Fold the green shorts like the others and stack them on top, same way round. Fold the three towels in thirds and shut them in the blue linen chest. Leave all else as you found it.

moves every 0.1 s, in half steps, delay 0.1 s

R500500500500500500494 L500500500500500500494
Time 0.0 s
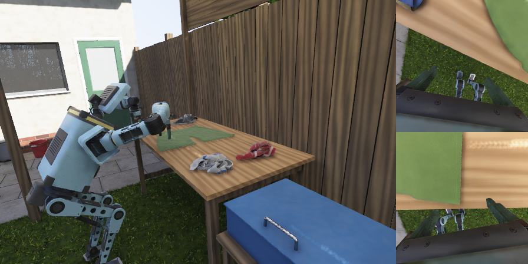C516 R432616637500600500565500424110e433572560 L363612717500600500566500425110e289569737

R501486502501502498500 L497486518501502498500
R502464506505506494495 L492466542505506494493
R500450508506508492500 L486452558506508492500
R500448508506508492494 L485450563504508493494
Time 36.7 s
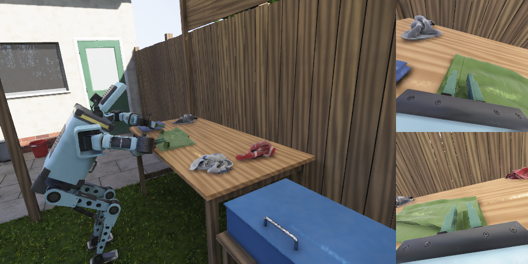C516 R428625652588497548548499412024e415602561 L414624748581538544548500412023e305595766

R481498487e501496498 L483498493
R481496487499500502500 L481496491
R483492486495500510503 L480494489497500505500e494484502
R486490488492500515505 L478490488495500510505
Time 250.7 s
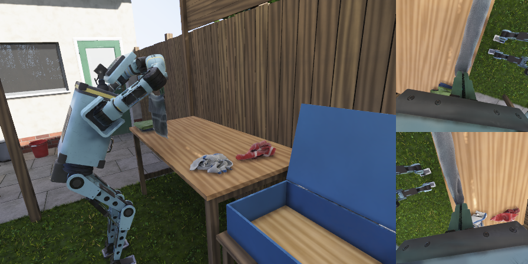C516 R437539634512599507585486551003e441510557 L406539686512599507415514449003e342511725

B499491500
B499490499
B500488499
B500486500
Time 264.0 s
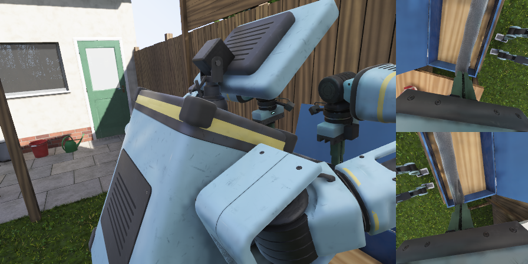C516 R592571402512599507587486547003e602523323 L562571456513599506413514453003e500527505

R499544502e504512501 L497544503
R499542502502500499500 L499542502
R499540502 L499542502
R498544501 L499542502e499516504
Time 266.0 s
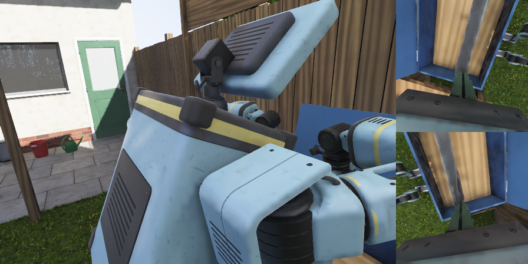C516 R596606406513599508587485547003e606540326 L567606460514599507413516453003e502544508

hold
R517506509501500498500 L517506509501500498500
R535514519 L535514519e511502495
R540518521501500498500 L542518521501500498500
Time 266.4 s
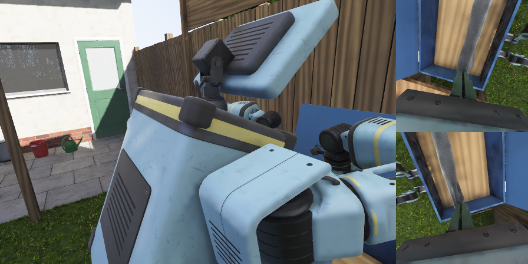C516 R599607407514599509587484547003e606540327 L569607461515599508413517453003e502545508

R540516521 L542514521501500496500
R537516520501500496500 L537516520501500496500
R535516519503500495500 L533516519
R532518517 L532518517503500497500
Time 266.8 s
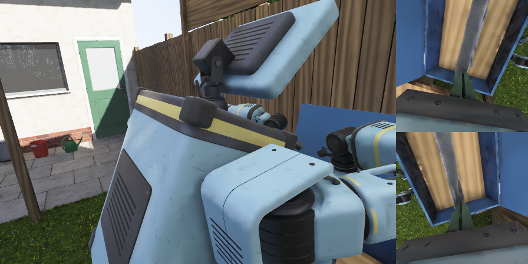C516 R607610412516598509586482547003e606543330 L578610466517598508414519453003e505546507

R534520517501500498500 L534520517
R534520517503500495500e499506517 L533520519501500498500
R532520517 L533520519501500496500
R532520517503500497500 L534522517503500495500
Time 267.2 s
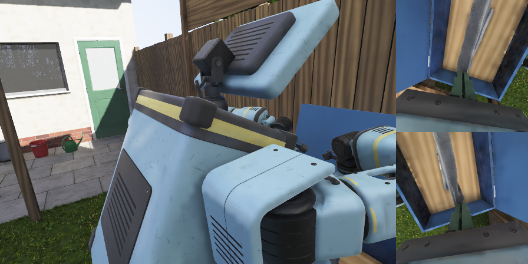C516 R615615416518598511586479547003e606546333 L585615470518598510414521453003e509549505

R535524519503500495500 L534524517503500495500e516508489
R535526519 L534526517503500495500
R533528519503500495500 L535528519503500495500
R532532517503500495500 L531532520503500495500
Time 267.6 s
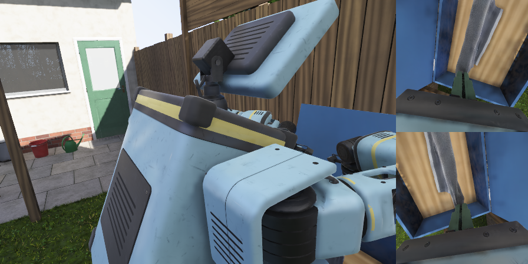C516 R621620419520597512585477547003e606549337 L592620474521597511415524454003e512552502

R532530516503500495500 L530530516503500495500
R527530515 L527528515
R525530515503500497500 L527530513501500496500
R525532513503500495500 L525532513
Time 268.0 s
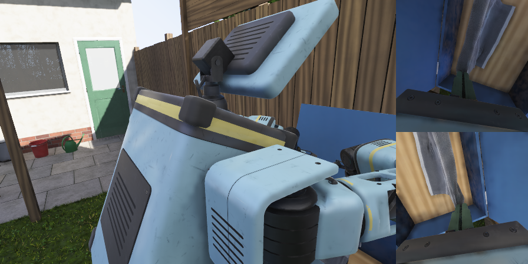C516 R628627424523596513585474546003e605554341 L599627478524596513415527454003e516556500

R524532511 L523534514501500498500
R520534511501500498500 L520532511503500497500
R517532509 L517532509503500495500
R515532508501500496500 L517532507
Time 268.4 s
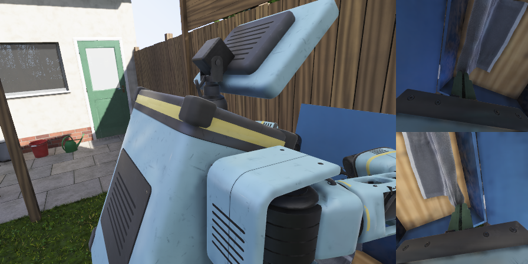C516 R633635426525596515584471546003e604559345 L604635480526596514416530455003e518561497

R515530508503500495500e494512514 L515532508501500498500e514512490
R512532507 L512532507
R510528505 L510526505501500498500
R505518503 L505516503
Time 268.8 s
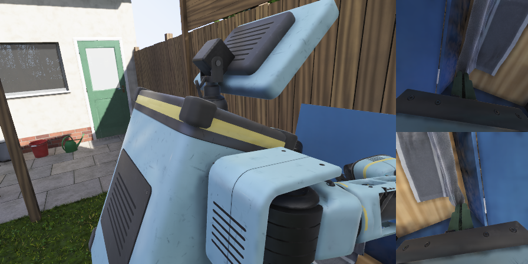C516 R636642428527595516584469546003e603563348 L607642482528595514416531455003e521564494

hold
L500500500
hold
hold
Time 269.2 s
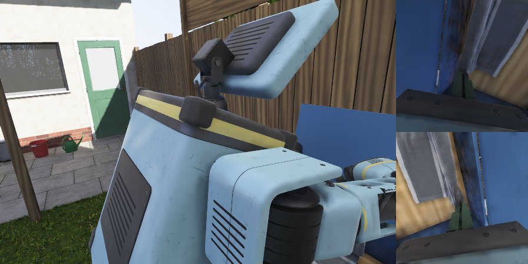C516 R637643428527595516583469545003e602565349 L607643482528595515417532455003e521566494

hold
L500500500
hold
hold
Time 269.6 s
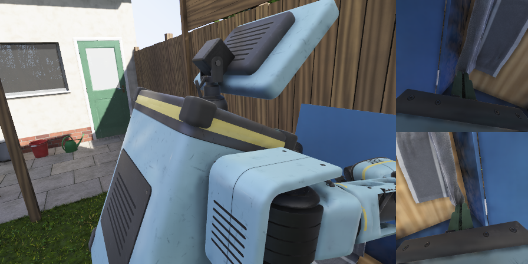C516 R637643428527595516584469545003e602565349 L607643482528595515417532455003e521566494

hold
hold
R501502504501504496500 L513502509501504498500
R502506508502508493500 L524506518503506495500
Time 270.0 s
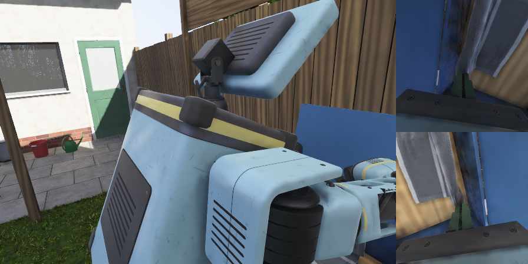C516 R637643428527595516584469545003e602565349 L608643483528595515416532455003e521566494

R502508508504510493500 L526510517502508493500
R502508506505510494500 L521508515504510493500
R499510504503510495500 L514508512504510493500
R501510502502508493500 L509510508503508495500
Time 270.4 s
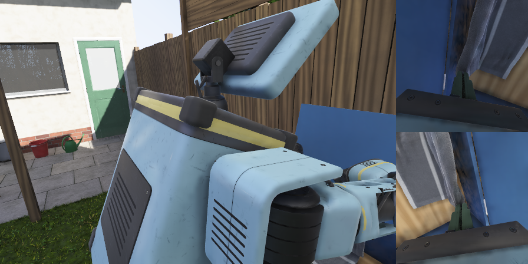C516 R637645429533593516585464538003e602565350 L613645486534593515415537462003e522568492

R498512501 L501514504501504498500
R496516499 L498514499
R493516496500502500500 L493516496
R490516495 L491516497
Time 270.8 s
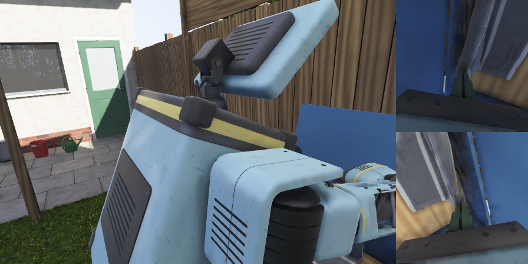C516 R636648430535592515585462536003e601567351 L613648486536592514415539464003e522570492

R490514495 L488514495
R488512495 L486512496501500498500
R486508496501500498500 L486510494
R486508494 L486508494
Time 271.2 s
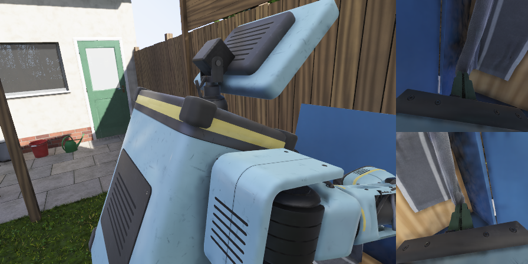C516 R634651428536592515585461535003e601569350 L610651485537592515415539465003e520571493

R486508494 L486508494
R486510494 L486510494
R486512494499500498500 L486510494501500498500e494498508
R486512494e501498498 L486510494
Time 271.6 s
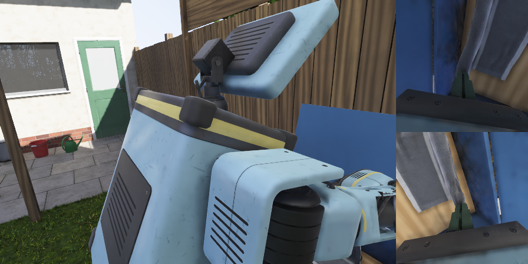C516 R631653427536592516585460535003e601569349 L607653484537592515415540465003e518572494

R486512494e500498500 L486512496
R488510495502500499500 L486512496
R486514494 L486514494
R485516492501500498500 L486514494501500498500
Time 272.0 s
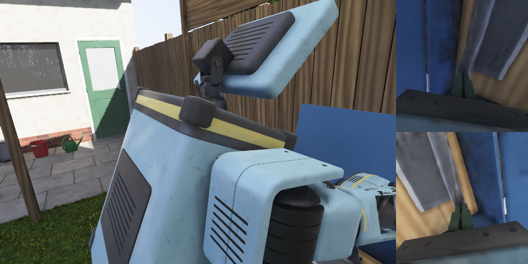C516 R627656426537591516585460535003e601570348 L604656483538591515416541465003e517572496

R486514494 L486514494
R486512496 L486512496
R493506498 L493508498
hold
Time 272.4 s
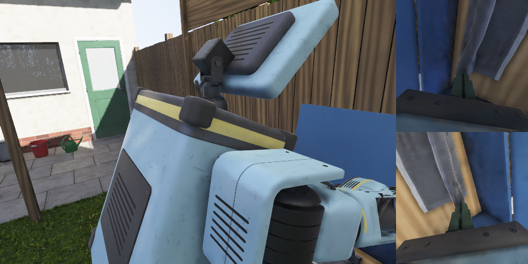C516 R624659425538591517584459535003e601571347 L601659482539591516416542465003e515574497

R500500500
hold
R500500500
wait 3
R493506496499500498500 L491506497501500498500
R483514493501500498500 L483512493
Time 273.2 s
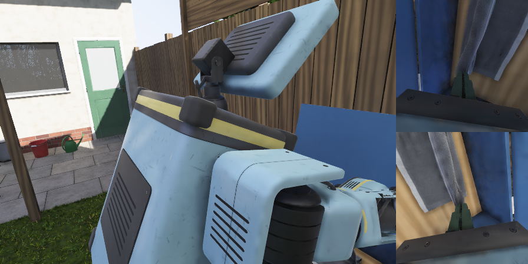C516 R624659424538591517584458535003e601571347 L601659481539591516416542465003e515574497

R481518491501500498500 L479516494501502498500
R483516493501500498500 L481514493
R483516493501500498500 L481516493501500498500
R483516493501500496500 L483516493
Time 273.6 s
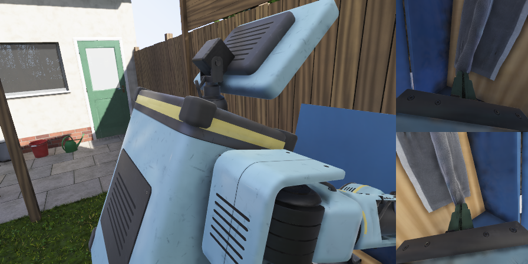C516 R620662423540590518583457535003e601574346 L596662480541590516417544466003e512575498

R483514493 L484516494501500498500
R484514494501502498500 L484514494501500498500
R486516494 L484516494501500498500
R484516494501500498500 L484516494501500498500
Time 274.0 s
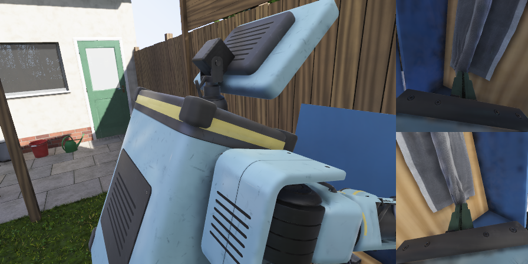C516 R617665421541589518583455534003e601576345 L593665478542589517417545466003e510578499

R486516494e499504502 L484516494501500498500
R485516492501500496500 L486514494501500498500
R486514494 L486514494501500498500
R486514496501500498500 L486514496501500498500
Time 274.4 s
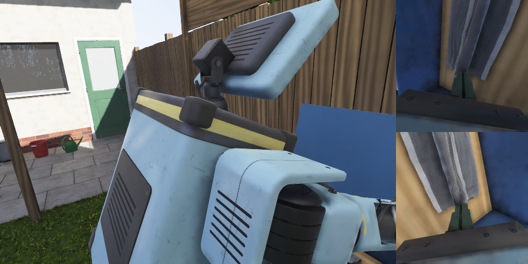C516 R613669420544588519582453533003e600578345 L589669477544588517418547466003e508580500

R486516496501500498500 L486516496501500498500
R486516496 L488516495501500496500e494506500
R488514495501500498500 L488516495
R488516495501500498500 L488514495501500498500
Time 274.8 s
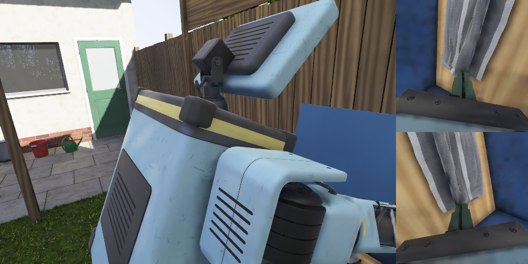C516 R610672419545587519581451533003e599580345 L586672476546587518420549467003e506583500

R486518494501500498500 L486516496501500498500
R488514495501500496500 L486516496503500497500
R488516495501500496500 L488516495503500495500
R488516493503500495500 L488516495502500493500
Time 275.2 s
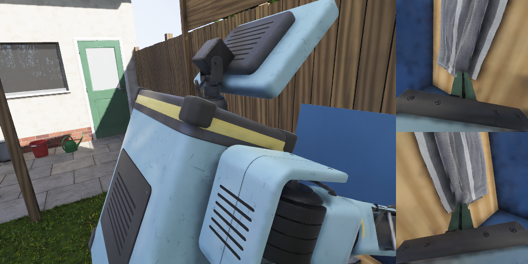C516 R607676418547586520580449533003e598583345 L583676475548586519421551468003e504585500

R488516493504500493500 L488516495502500493500
R488516495502500493500 L490514495503500495500
R493510498501500496500 L493510496
L498504499501500498500
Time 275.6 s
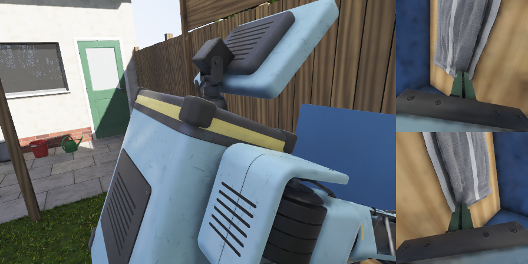C516 R605680416550584522577445532003e596587345 L581679473551584521423555468003e501589499

L500500500
hold
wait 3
L499500502
hold
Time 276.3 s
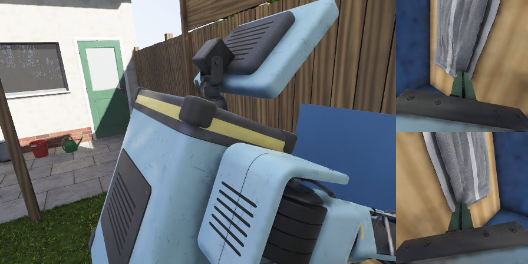C516 R605680416551583522577445532003e596587345 L581679473552583521423556469003e501589499

hold
hold
hold
R499500498500500500510 L500502500500500500510
R499500498500500500513 L501502498498500501513
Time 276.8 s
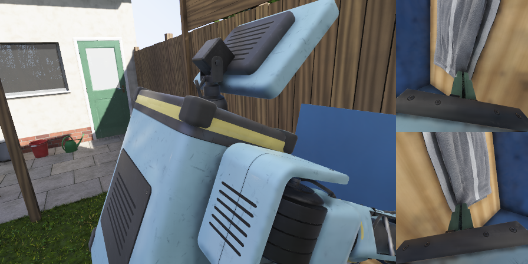C516 R605680416551583522577445532003e596587345 L581679474552583521423556469003e501589499

R498500499 L499500496
R495496497501500502508 L497494497501500502508
R486478494498500507500 L486478494498500507500
R479458492495498512500 L476458490495498510500
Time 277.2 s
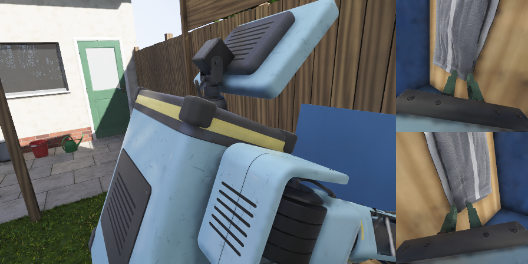C516 R604679416550584521578446532024e596587344 L580679473550584520422554468024e501589499

R483448493496498514500e522458489 L481448491493498512500
R492450494494498514505e520454492 L489450493494498514505
R499450498492498515500 L495450497494498516500
R504450499492498515500 L495450497493498517500e512454511
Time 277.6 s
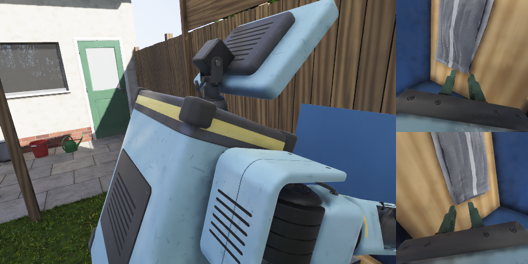C516 R601668414540590518582456535029e601579342 L576668471542589517418545464029e500582504

R503452495494498514500 L493452498492498515500e511456509
R503450495494496516504 L493450498494498514505
R505450494494496514500 L495450497494498516500
R503450495494498514503 L495450497493498517500
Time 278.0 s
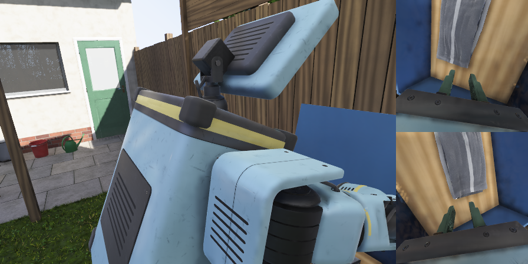C516 R601658413531594515586466539033e604570339 L575658471532594513415535461034e502572506

R502450493492498515500 L495450497492498515500
R502448493492498515500 L493450498494498514503
R502448493495498512500e505462490 L493448498495498512500
R502448493497498509500 L494448500496498507500
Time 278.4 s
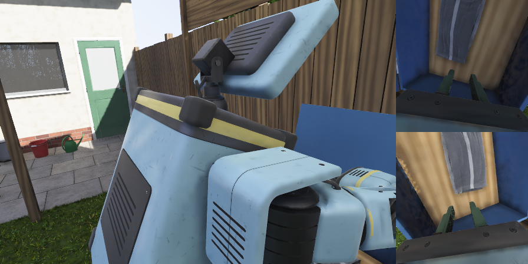C516 R602645412519598510588479542036e605563336 L574645470520598508412521458037e503566507

R500448494496496507500 L494446500496496507500
R500448494495496506503 L490448501498496507500
R500446494497498505500 L488448502498498507500
R500446492498498507500 L486448502496498507503e493468506
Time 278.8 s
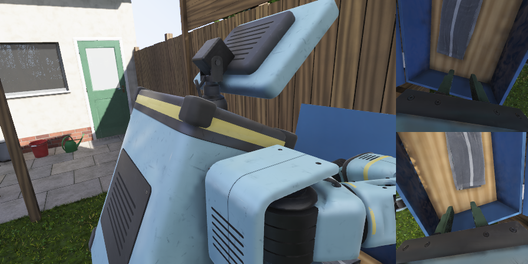C516 R602635411514599508588484544039e606555333 L573635470515599507412517456037e502560508

R500446492496498507500 L488446502496498507500
R500446492496496507500 L486446502498498507500
R500446492496496507500e500468492 L485446505498498507500
R499450490497498505500 L487450504497498505500
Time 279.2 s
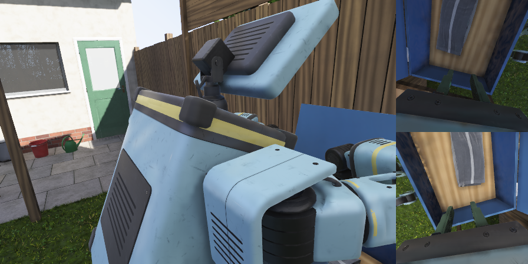C516 R602621408508600506588490547039e607550330 L569621471509599504412510454040e500553509

R498470494 L492468500497498503500
R499490498499500502500
hold
hold
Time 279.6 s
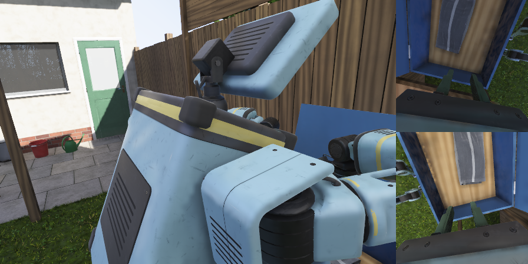C516 R602616407506600504588493547039e607546329 L568616471507600503412508453040e499550510

R489492493500516500500 L491490490501484502500
R480480483500530500503 L482480480499468502500
R479474477501536502500 L480474475498464501500
R477476478501536502500 L480476475498464501500e498484501
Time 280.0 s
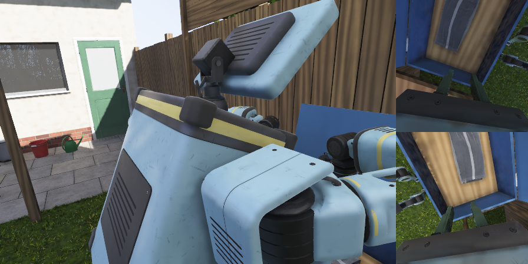C516 R600613405506600504594493534042e607544328 L565613469506600503421507439040e499549510

R477476480501536502500 L480476477498464501500e501480498
R480476481501536502500 L479476477499464502503
R479476479499536502500 L480476475499464502500
R477478478499536502500e497478484 L480478475498464501500
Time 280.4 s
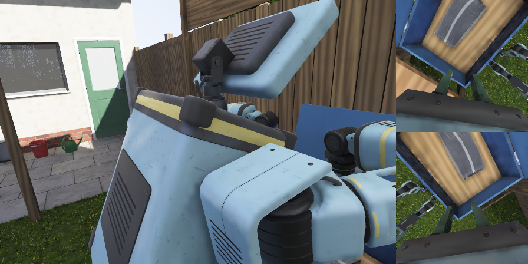C516 R595607400505600502600494507042e606541324 L561607463504600504440505420043e499546510

R477476480501536502500 L480476475498464501500
R477474480501536502500 L478474475499464502500
R477474480501536502500 L480476475499464502500
R479476479501536502500 L480476475498464501500
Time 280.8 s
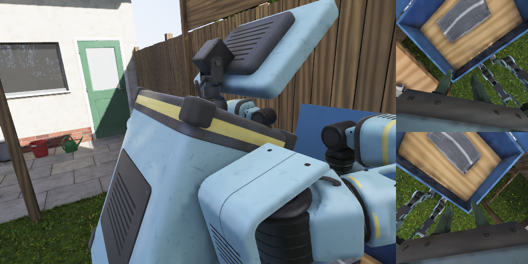C516 R590602396505600501598496479042e606537320 L556602457503600503465504406043e499543509

R479478479499536504500 L480476477498464501500
R477476480499536504503 L480476477498464501500
R477476480501536502500 L480476475499464502500
R477476480501536502500 L480476475499464502500e505478494
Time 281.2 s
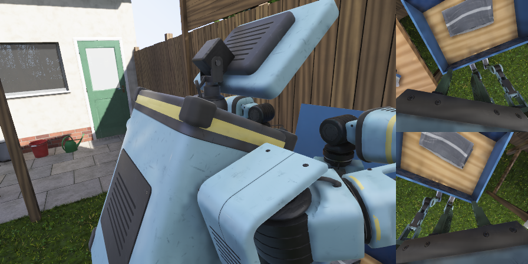C516 R585596391502600500588498453045e605535317 L552597452502600503492503400043e500540509

R477476480501536502500 L480476475498464501500e501474496
R477476480501536502500e492478486 L480476475498464501500
R477476480499536502500 L480476475496464501500
R480476481499532502500 L483476478498468501500
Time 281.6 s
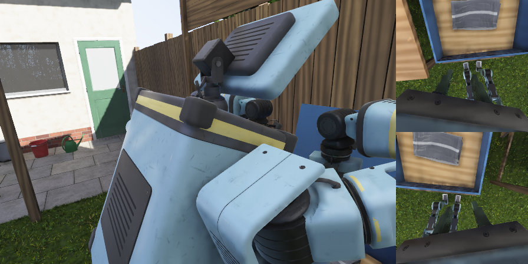C516 R580591386501600500571499430045e603531313 L548591446500600501520501402043e501536507

R488486489501520502500 L488488487499480502500
L496496495
hold
hold
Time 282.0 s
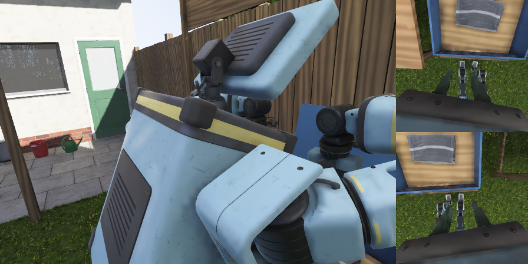C516 R578588384501600500562500422045e603528311 L546588444499600500532500405043e501533507

hold
B500501500
B500503500
B499505500
B499508500
